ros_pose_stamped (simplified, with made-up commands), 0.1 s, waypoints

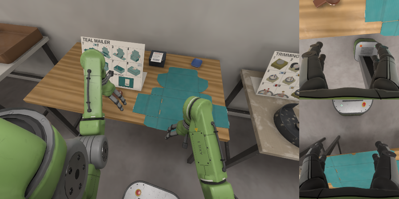R 386 -48 883, 0 0 -100, 0 100 0, 126, tips 18 -74 147, 18 74 147, -18 74 147, -18 -74 147. L 431 341 951, 0 0 -100, 0 -100 0, 126, tips 18 74 147, 18 -74 147, -18 -74 147, -18 74 147. Base. Camera 103 21 1522, 57 19 -80, 31 -95 0
right_pose: {position: {x: 0.3863, y: -0.0480, z: 0.8835}, orientation: {x: 0.000, y: -1.000, z: 0.000, w: 0.001}}
right_gripper: {position: 0.1261}
right_thumb: {thumb_x: 0.0184, thumb_y: -0.0738, thumb_z: 0.1467}
right_index: {index_x: 0.0184, index_y: 0.0736, index_z: 0.1467}
right_middle: {middle_x: -0.0184, middle_y: 0.0736, middle_z: 0.1467}
right_ring: {ring_x: -0.0184, ring_y: -0.0736, ring_z: 0.1467}
left_pose: {position: {x: 0.4306, y: 0.3411, z: 0.9513}, orientation: {x: -1.000, y: 0.001, z: 0.000, w: 0.001}}
left_gripper: {position: 0.1261}
left_thumb: {thumb_x: 0.0184, thumb_y: 0.0740, thumb_z: 0.1466}
left_index: {index_x: 0.0184, index_y: -0.0741, index_z: 0.1465}
left_middle: {middle_x: -0.0184, middle_y: -0.0741, middle_z: 0.1465}
left_ring: {ring_x: -0.0184, ring_y: 0.0741, ring_z: 0.1465}
base: {forward: 0.0000, left: 0.0000, turn_left: 0.000}

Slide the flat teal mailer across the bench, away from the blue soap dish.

right_pose: {position: {x: 0.3861, y: -0.0485, z: 0.8839}, orientation: {x: 0.000, y: -1.000, z: 0.000, w: 0.000}}
left_pose: {position: {x: 0.4304, y: 0.3408, z: 0.9515}, orientation: {x: -1.000, y: 0.001, z: -0.001, w: 0.001}}
base: {forward: 0.0205, left: -0.0377, turn_left: 0.061}
